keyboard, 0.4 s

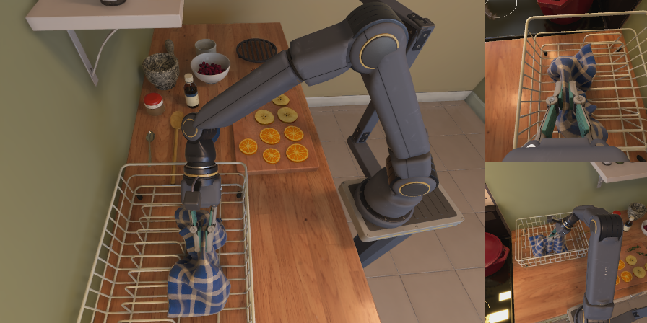R -66 527 185, 2 74 -68, -100 0 -3, 8. Camera 673, 2 81 59, 100 -2 0

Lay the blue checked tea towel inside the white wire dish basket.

> d5 f64 z40
